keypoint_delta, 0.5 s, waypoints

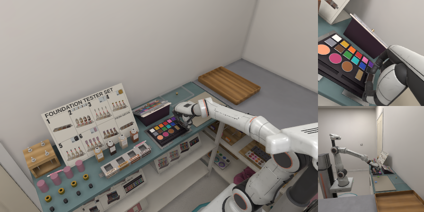R 135 903 880, 2 99 14, -59 -10 80, 14, tips 24 41 155, 25 90 156, 9 64 89, -14 60 80, -31 59 72. Base. Camera 930, 0 66 75, 100 0 0

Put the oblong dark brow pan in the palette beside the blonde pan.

R500508498491499512509502489t500508497i501493497m500500500r500500500l501500501 B500500500
